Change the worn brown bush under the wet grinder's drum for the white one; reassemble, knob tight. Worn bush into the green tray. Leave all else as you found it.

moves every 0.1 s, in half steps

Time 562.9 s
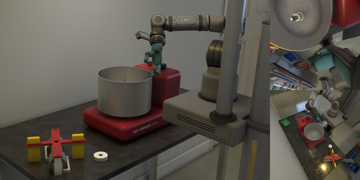C519 R521602626468521408538592508019t530537567i517579606m504558592e606564655

Rm500514505
Rm500511504
Rm500508504
Rm500506504
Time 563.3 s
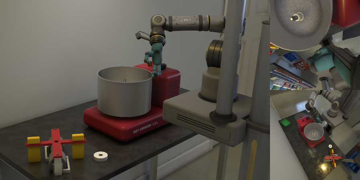C519 R521602626468521408538592508028t530537567i518583606m504573598e606564655

R500510500m500506503
R500528500m500506503
R499550502m500506503
R499570502m500506503
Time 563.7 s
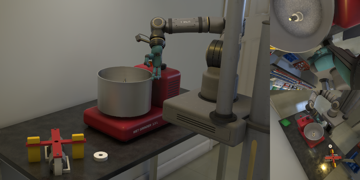C519 R521606626468521408538592508031t530537567i518583606m504580602e606565656

R499578502m500506502
R497574500m500506502
R497562500m500506501
R497552500
